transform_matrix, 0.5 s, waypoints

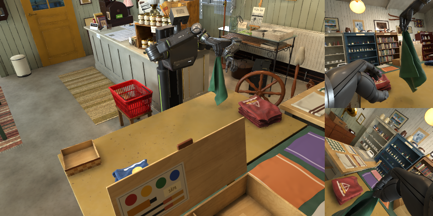R 585 -52 379, 32 12 -94, 88 33 34, 0, tips 13 34 105, 18 43 106, 4 42 105, -11 39 102, -23 39 92. L 483 137 192, 40 -65 -65, -86 -3 -50, 35, tips 13 -16 104, 18 -63 105, 4 -63 105, -10 -64 102, -23 -66 91. Base. Camera 1662 -1037 888, -76 40 -52, 50 86 -8
right matrix: -0.350 0.879 0.323 0.585 0.937 0.329 0.119 -0.052 -0.002 0.344 -0.939 0.379; gripper: 0.000; thumb: 0.013 0.034 0.105; index: 0.018 0.043 0.106; middle: 0.004 0.042 0.105; ring: -0.011 0.039 0.102; little: -0.023 0.039 0.092
left matrix: -0.304 -0.863 0.402 0.483 -0.763 -0.032 -0.645 0.137 0.570 -0.504 -0.649 0.192; gripper: 0.035; thumb: 0.013 -0.016 0.104; index: 0.018 -0.063 0.105; middle: 0.004 -0.063 0.105; ring: -0.010 -0.064 0.102; little: -0.023 -0.066 0.091
base: 0.000 0.000 0.000

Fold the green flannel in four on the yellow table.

right matrix: -0.185 0.924 0.336 0.597 0.983 0.174 0.063 -0.055 0.000 0.342 -0.940 0.384; thumb: 0.020 0.074 0.077; index: 0.015 0.019 0.093; middle: 0.004 0.030 0.098; little: -0.023 0.040 0.091
left matrix: -0.167 -0.847 0.504 0.496 -0.675 -0.275 -0.684 0.115 0.718 -0.455 -0.527 0.189; thumb: 0.013 -0.015 0.104; middle: 0.003 -0.062 0.105; little: -0.023 -0.065 0.091
